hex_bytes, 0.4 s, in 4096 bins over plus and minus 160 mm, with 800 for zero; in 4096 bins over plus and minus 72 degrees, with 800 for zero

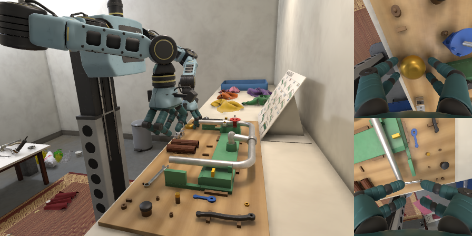R -36 201 555, 0 100 0, -55 0 -83, 25, tips 19 -21 109, 19 20 109, -19 20 109, -19 -21 109. L 46 336 1078, 0 100 0, 84 0 -54, 57, tips 19 37 131, 19 -37 131, -19 -37 131, -19 36 131. Base. Camera 364, -2 26 96, 100 6 0

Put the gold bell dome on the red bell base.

800800800800800800C6C800800800800800800800800800800800800800800800800800800B3680075C80080089F7FE8008A380080075D800800800800
